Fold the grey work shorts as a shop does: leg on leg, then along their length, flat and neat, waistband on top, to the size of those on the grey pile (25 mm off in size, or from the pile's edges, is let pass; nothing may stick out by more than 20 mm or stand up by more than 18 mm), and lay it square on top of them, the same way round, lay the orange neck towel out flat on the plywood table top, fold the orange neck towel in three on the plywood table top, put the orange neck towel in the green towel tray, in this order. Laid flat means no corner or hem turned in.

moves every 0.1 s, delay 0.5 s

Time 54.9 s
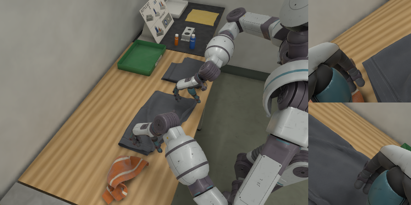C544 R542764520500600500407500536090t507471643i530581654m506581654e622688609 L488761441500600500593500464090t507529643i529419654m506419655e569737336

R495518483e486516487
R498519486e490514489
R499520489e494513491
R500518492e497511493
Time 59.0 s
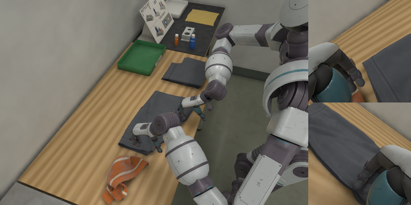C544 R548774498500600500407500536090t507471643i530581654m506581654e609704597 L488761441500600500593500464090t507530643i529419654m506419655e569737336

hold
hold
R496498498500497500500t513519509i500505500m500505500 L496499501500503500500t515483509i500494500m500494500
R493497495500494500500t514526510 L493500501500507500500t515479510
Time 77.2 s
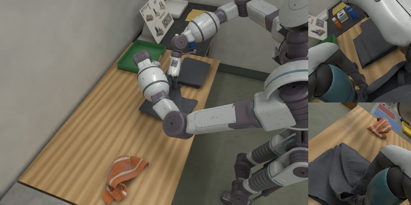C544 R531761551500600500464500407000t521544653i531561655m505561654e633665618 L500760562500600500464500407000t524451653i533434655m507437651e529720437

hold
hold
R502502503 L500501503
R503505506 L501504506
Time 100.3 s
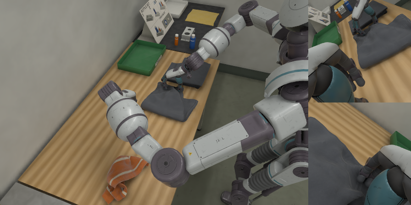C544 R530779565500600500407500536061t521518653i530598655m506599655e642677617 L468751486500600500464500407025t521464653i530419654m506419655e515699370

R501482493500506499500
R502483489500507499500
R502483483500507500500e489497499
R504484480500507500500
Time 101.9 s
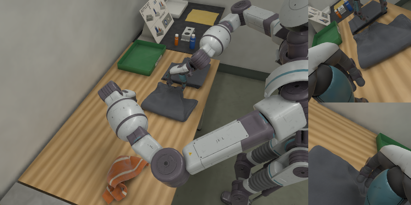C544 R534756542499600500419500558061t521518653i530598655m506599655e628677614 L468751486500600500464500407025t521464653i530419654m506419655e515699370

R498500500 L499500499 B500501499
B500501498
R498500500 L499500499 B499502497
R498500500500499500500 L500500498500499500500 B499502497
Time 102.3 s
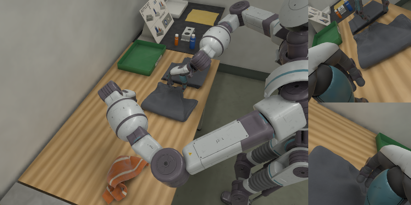C544 R534756541499600500419500559061t521518653i530598655m506599655e627677614 L468751487500600500464500407025t521464653i530419654m506419655e515699370

R498500500 L500500498 B499503496
R497500500500499500500 L499500498 B499504496
R496500500 L498500498500499500500 B498504495
R496500500500499500500 L498500497 B498505494
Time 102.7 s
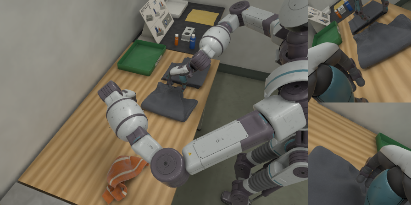C544 R534756541500600500419500559061t521518653i530598655m506599655e628677614 L468751487500600500464500407025t521464653i530419654m506419655e515699370

R496500500500498500500 L498500497500498500500 B498505493
R496500500 L498500497 B498506493
R495500500500498500500 L498500496500498500500 B498506492
R494500500 L497500496 B498507492
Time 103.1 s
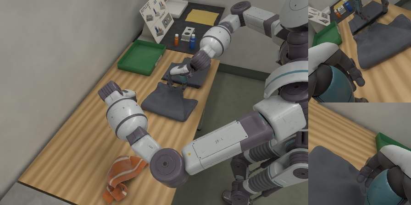C544 R534756541500600500419500559061t521518653i530598655m506599655e629677613 L468751487500600500464500407025t521464653i530419654m506419655e514699370

R494500500500498500500 L497500496500498500500 B497507491
R493500500500498500500 L497501496500498500500 B497507490
R494500500500498500500 L498500495500498500500 B497508489
R493500500500498500500 L498500495500498500500 B497509489
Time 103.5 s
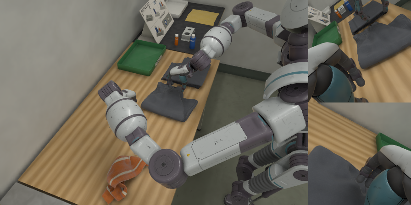C544 R534756541500600500419500559061t521518653i530598655m506599655e631677611 L468751486500600500464500407025t521464653i530419654m506419655e513699369

R492501500500498500500 L496500495500498500500 B496509488
R491500500500497500500 L496501495500497500500 B496510488
R492500501500497500500 L497500495500497500500e500496494 B496510487
R492499501500497500500 L497500494500497500500 B496511487
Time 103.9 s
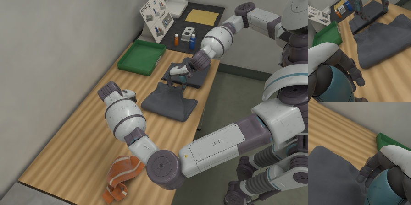C544 R534756541500600500419500559061t521518653i530598655m506599655e635677607 L468751487500600500464500407025t521464653i530419654m506419655e511699368

R491500500500498500500 L496499494 B496511486
R490500500500498500500 L496500494500497500500 B496511485
R489500500500497500500 L496500493500497500500 B496512484
R490500501500496500500e494496500 L496500493500497500500 B496512484
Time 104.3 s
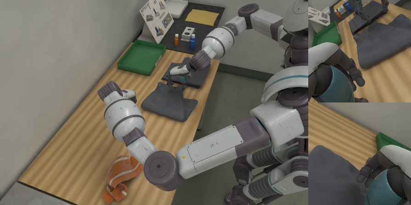C544 R534756541500600500419500558061t521518653i530598655m506599655e639677603 L467751487500600500465500406025t521464653i530419654m506419655e509698366

R490500500500496500500e494496500 L496500493500497500500 B495513484
R489499501500497501500e494498499 L495500493500497500500 B495513484
R489499500500497501500 L495500493500496500500 B495514483
R489500500500497500500 L495500492500496500500 B495514482
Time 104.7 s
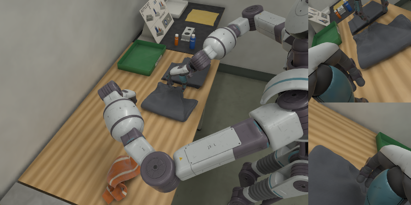C544 R534756541500600500419500559061t521518653i530598655m506599655e643677598 L468751487500600500464500407025t521464653i530419654m506419655e506698364

R488501501500497500500 L495501492500496500500 B495514482
R487500501500496500500 L495499493500497500500 B495514481
R488500500500496500500 L495500492500497500500 B495515481
R487500501500496500500 L495500492500496500500 B494515481
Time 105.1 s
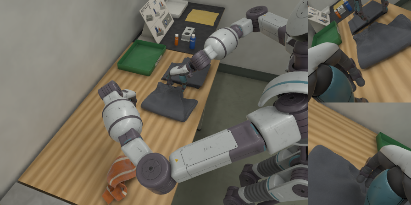C544 R534756541500600500419500559061t521518653i530598655m506599655e647676594 L468751487500600500464500407025t521464653i530419654m506419655e503697363

R487500501500496500500 L494500491500496500500 B494515481
R487499500500496501500 L494500492500496500500 B494516480
R487499500500496501500 L494499492500496501500 B494516479
R487501500500496500500e490497499 L495501491500496500500 B494516479
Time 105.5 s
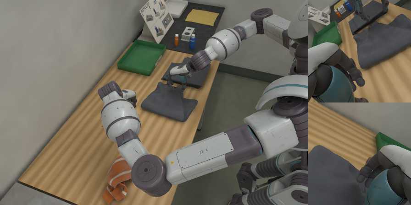C544 R534756541500600500419500559061t521518653i530598655m506599655e651676587 L468751487500600500464500407025t521464653i530419654m506419655e499697362

R486500501500496500500 L494500491500496500500 B494516479
R486500501500496500500 L494500491500496500500 B494517479
R486500500500496500500 L494500491500496500500 B494517479
R486500500500496500500 L494500491500496500500 B494517478
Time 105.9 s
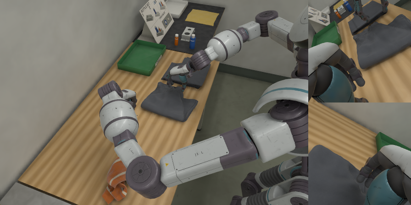C544 R534756542500600500419500559061t521518653i530598655m506599655e656676580 L468751487500600500464500407025t521464653i530419654m506419655e495697360

R486499501500496501500 L494500491500495500500 B494517478
R486500502500496501500 L495501491500495500500 B494517478
R485500501500496500500 L494500490500496500500 B494517478
R485500500500495500500 L494500490501496500500 B494518478
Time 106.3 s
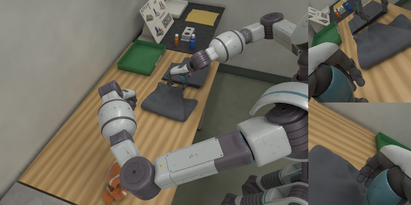C544 R534756542500600500419500559061t521518653i530598655m506599655e659675572 L468751487500600500464500407025t521464653i530419654m506419655e490696358

R485500500500495500500 L494500491500496500500 B494518477
R485500500500496500500e488496500 L494500491500496500500e499494489 B494518477
R485500501500496500500 L493499491500495500500 B493517477
R486500502500496500500 L493500490500495500500 B493517478
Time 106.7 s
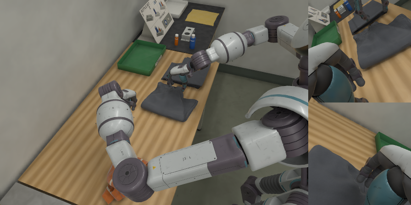C544 R534756542500600500419500559061t521518653i530598655m506599655e663675561 L468751487500600500464500407025t521464653i530419654m506419655e483695356

R486500501500495500500 L495501490500496500500 B493518478
R485499500500495501500 L494499490500496500500 B494518477
R485500501500496501500 L493500490500496500500 B494518477
R485501501500496500500 L494501491500495500500 B494518477
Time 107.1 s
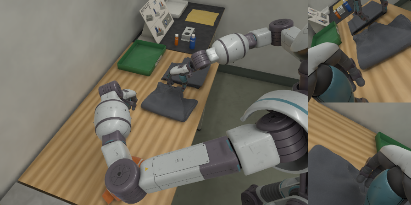C544 R534756542500600500420500559061t521518653i530598655m506599655e665674553 L468751488500600500463500407025t521464653i530419654m506419655e477693355

R485500501500496500500 L494500492500495500500 B494518478
R485499500501495500500 L494500490500496500500 B494517478
R486499501501495500500 L494500490500496500500 B493517478
R486500500500496500500e488497501 L494500491500496500500 B493517477
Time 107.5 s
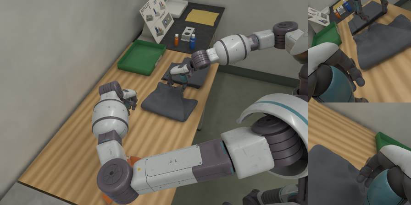C544 R534756542500600500419500559061t521518653i530598655m506599655e667674546 L468751488500600500464500407025t521464653i530419654m506419655e473693354

R486500501500496501500e488497501 L494499491500495500500 B494518477
R485500501500496501500 L494500491500495500500 B494518478
R485501500500496500500 L494501491500496500500 B494517479
R486501500500496500500 L493501491500496500500 B494516479
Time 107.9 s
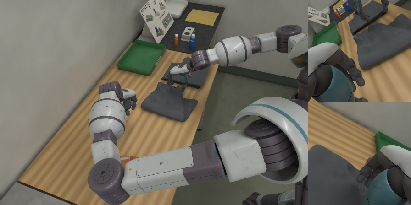C544 R534756542500600500419500559061t521518653i530598655m506599655e668674535 L468751488500600500463500407025t521464653i530419654m506419655e465691353

R487500501500496500500 L494500491500496500500 B494516479
R487500502500496500500 L495499492500496500500 B494517479
R487500501500496500500 L495500491500496500500 B494517479
R486500500500496500500 L494500491500496500500 B494516479
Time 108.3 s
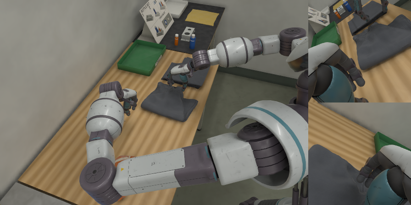C544 R535756542500600500420500559061t521518653i530598655m506599655e668673529 L468751488500600500464500407025t521464653i530419654m506419655e460690353

R486500500500496500500 L494501491500496499500 B494515480
R488499501500496500500 L495500492500496500500 B494515480
R489500502500496500500e489496501 L495500492500496500500 B495515481
R487500500500496501500e488497501 L496500493500497500500 B495515481
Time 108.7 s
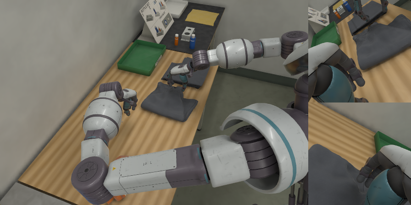C544 R535756542500600500420500560061t521518653i530598655m506599655e668673521 L468751488500600500463500407025t521464653i530419654m506419655e454689353

R487500501500496500500 L494500492500497500500 B495515482
R488501501500497500500 L494501492500496500500 B495515481
R488500501500497500500 L495500492500496500500 B495514482
R489500500500497500500 L496500493500497500500 B495513483
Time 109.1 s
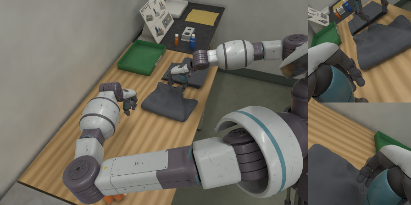C544 R535756543500600500420500560061t521518653i530598655m506599655e667673511 L468751488500600500463500407025t521464653i530419654m506419655e447687353

R490500500500496500500 L496500494500497500500 B495513483
R490500501500497501500 L496500494500497500500 B495513483
R489500501500497500500 L496500493500497500500 B495513484
R490500500500497500500 L495500493500497500500 B496512485
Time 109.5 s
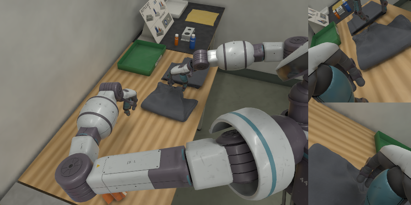C544 R535756543500600500420500560061t521518653i530598655m506599655e665672504 L468751489500600500463500407025t521464653i530419654m506419655e441685354

R490499501501497500500 L495499494500497500500 B496511486
R491500501500497500500 L496500495500497500500 B496511486
R491501500500497500500 L497500495500497500500 B496511486
R492500501500498500500 L497500494 B496510486
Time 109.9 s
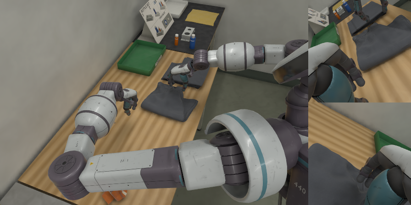C544 R535756543500600500420500560061t521518653i530598655m506599655e664672500 L469751489500600500463500407025t521464653i530419654m506419655e438684355

R492500500500498500500e493497502 L496500495500498500500 B496510487
R493500500500498500500 L497500495500497500500 B496509489
R493500501500498500500 L497500495 B497509489
R493499501500498500500 L497500495500498500500 B497508489
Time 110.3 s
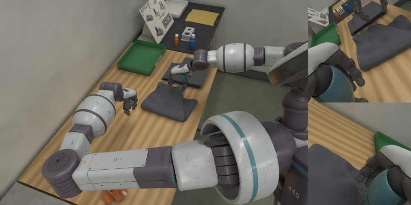C544 R535756543500600500420500560061t521518653i530598655m506599655e662673493 L468751489500600500463500407025t521464653i530419654m506419655e432682356

R494499501500498500500 L497500496500498500500 B497508490
R494500500500498501500 L498500497500498500500 B497507491
R494500500500498501500 L498499497 B498507491
R495500501500498500500 L498500497500498500500 B498506492
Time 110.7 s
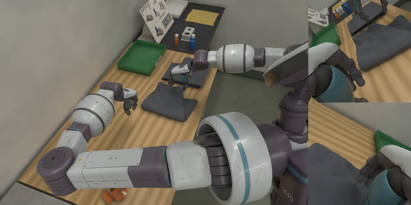C544 R535756542500600500420500560061t521518653i530598655m506599655e661672489 L468751489500600500463500407025t521464653i530419654m506419655e428681357

R495500501 L497500497e498493496 B498506493
R495500501500499500500 B498505493
R496500500500499500500 L498499497500499500500 B498505494
R497501500500499500500 B498504495
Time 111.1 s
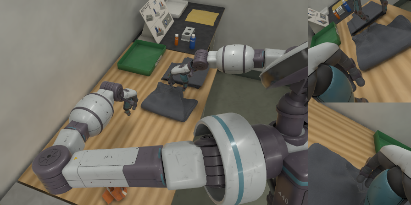C544 R535756543500600500420500560061t521518653i530598655m506599655e660672487 L468751489500600500463500407025t521464653i530419654m506419655e426680358

R498500500 L499500498500499500500 B499504496
R498499500500499500500 L499500499 B499503495
R498500501 L499501499500499500500 B499503496
L500501499
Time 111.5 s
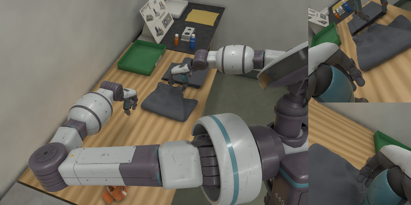C544 R535756543500600500420500560061t521518653i530598655m506599655e659672484 L468750489499600500463500407025t521464653i530419654m506419655e423678359

R499500500 B499501499
hold
hold
hold
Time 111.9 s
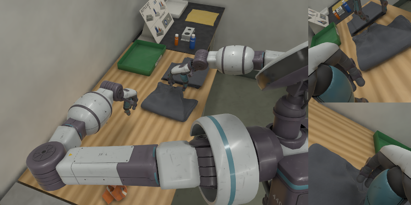C544 R536756543500600500420500560061t521518653i530598655m506599655e658673482 L468751489500600500462500407025t521464653i530419654m506419655e422678360

L499500500
hold
hold
hold
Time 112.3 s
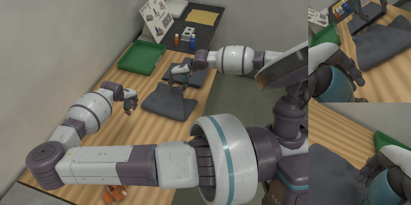C544 R536756543500600500420500560061t521518653i530598655m506599655e658673482 L469751489500600500463500407025t521464653i530419654m506419655e422678359

R500501494500504500500t500498500i500502500m500502500 L502501503t500503500i500498500m500498500
R499501488500508500500t500494500i500505500m500505500 L504503507t500506500i500494500m500494500
R499502484501510500500t500495500i500505500 L505505509501501500500t500509500i500491500m500491500
R499501483501511500500 L505505510t500511500i500490500m500490500
R499502482500511501500 L505506511t500511500i500490500m500489500
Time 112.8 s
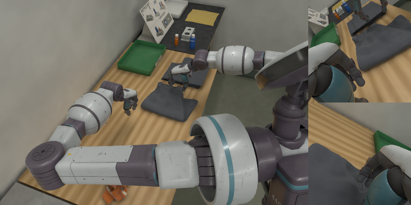C544 R536756543500600500420500560061t521518653i530598655m506599655e658673482 L468751489500600500463500407025t521464653i530419654m506419655e422678359

R498502482500512501500e502504499 L506506513501501499500t500511500i500489500m500489500
R499504482501512500500 L508507514t500511500i500489500m500489500
R498503482501513500500 L508506515501501500500m500493500
R498504481500514500500 L508507515501501500500
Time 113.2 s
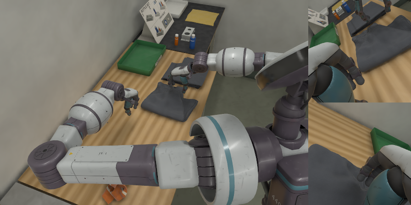C544 R535756539500600500426500567069t521513653i530603655m506603654e659673481 L470752491500600500462500407036t521470653i530413654m506413655e422679361

R499504481500514500500 L508507515
R499505482501514500500 L508508516501501500500
R499504483501514500500e492508499 L509508517501501500500
R499505483501515500500e490507499 L509508518501501499500
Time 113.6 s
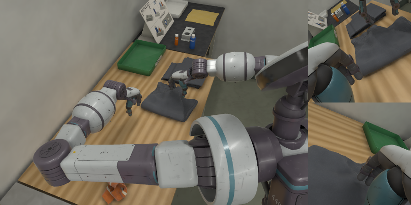C544 R535757531499600501440498580070t521513653i530604655m506604654e661677481 L473755497501600501461502408067t521485653i530398654m506398655e425684368

R499505484501515500500 L509508518501501499500
R499506483501514500500 L509509517502501500500
R499506484500514499500 L509509516502502500500
R500506485501515499500 L508508516
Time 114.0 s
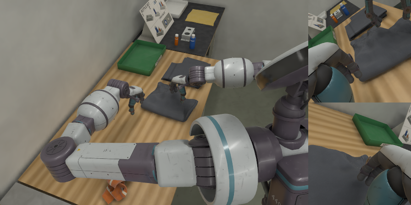C544 R535759524499600502455498589071t521513653i530604655m506604654e659680480 L475757503501600502460502408071t521488653i530396654m505396655e427688372

R499506486501514499500e484509499 L509507516
R499508487501514500500e485509499 L508508516501501500500
R500507489501513500500 L508507515
R500507489501513499500 L507506514501501500500
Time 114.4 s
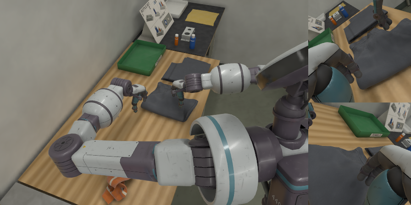C544 R534761517498600504475496597071t521513653i530604655m506604654e656684479 L479761510502600503458504409071t521488653i530396654m505396655e430692379

R500507490501512499500 L507506513501501500500
R500508490501512499500 L506506512
R500508491501511500500 L506505511501501499500
R500506493501510500500 L505504509
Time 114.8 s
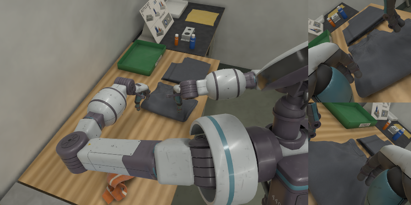C544 R534764511499600505498495600071t521513653i530604655m506604654e649690478 L483765517502600505456505410071t521488653i530396654m505396655e434697386

R500506494500509500500e488506497 L504504508
R499503496500506499500
hold
hold
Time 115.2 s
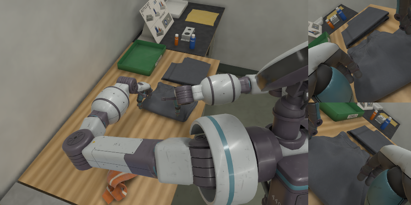C544 R534766507501600506513493599071t521513653i530604655m506604654e645694477 L486767522503600505455506411071t521488653i530396654m505396655e437699390

hold
R500503500 L500503501
R500506501 L501506502
R501509502 L502509502
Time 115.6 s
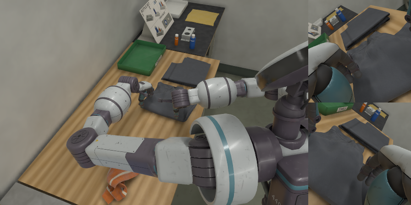C544 R534768505502600507526493596071t521513653i530604655m506604654e640697476 L487768525504600506455507411071t521488653i530396654m505396655e439701393

R500510503 L502509503
R501512502 L502511503e502502503
R500513502 L503513503
R501513502 L502512503
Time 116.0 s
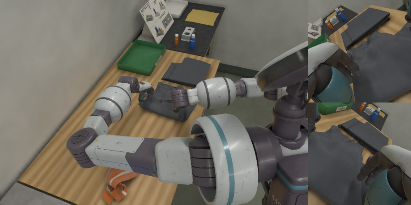C544 R534769505502600507526493596071t521513653i530604655m506604654e640697475 L487769525503600506455507411071t521488653i530396654m505396655e440701393

R500512502 L503512503
R500511502e499502498 L502512502
R500510502e499501499 L502511502
R501508503 L501509502
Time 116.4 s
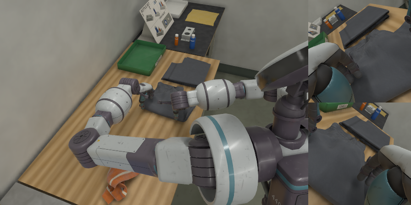C544 R535773506502600507526493596071t521513653i530604655m506604654e640700475 L488773526504600506455507411071t521488653i530396654m505396655e441703394

R501508501 L502509502
R500505501
hold
hold
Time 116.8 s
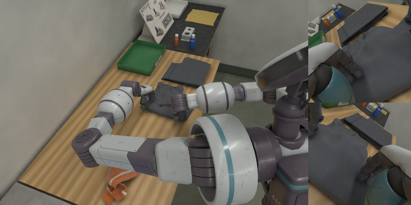C544 R535778507502600507526493596071t521513653i530604655m506604654e639701474 L489778528504600506455507411071t521488653i530396654m505396655e443705395

hold
R500501500m500501500 L500502500
R500502500 Lm501500500
L500502500
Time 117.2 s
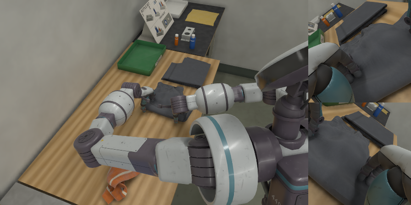C544 R535781508502600507526493596070t521513653i530604655m506604654e639702473 L490781528504600506455507411071t521488653i530396654m505396655e444706396

hold
Li499500501
hold
hold
R500502501 L500502500
